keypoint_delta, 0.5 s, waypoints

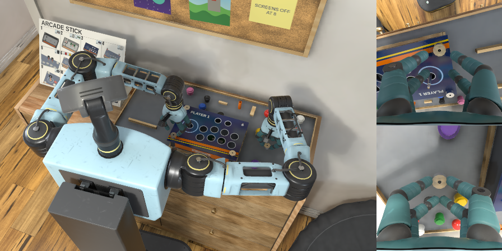R 296 1157 770, 0 100 1, -88 0 47, 20, tips 19 -17 130, 19 18 131, -19 7 127, -19 -7 127. L -64 1109 808, 0 100 1, -83 0 56, 34, tips 19 25 131, 19 -25 131, -19 -25 131, -19 25 131. Base. Camera 1227, -1 81 59, 100 1 0

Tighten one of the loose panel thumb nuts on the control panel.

R461467528488500523510500475t500507497i500487495m500499499r500501499 L500500500t499500500i500500500m500500501r500500501 B500500500
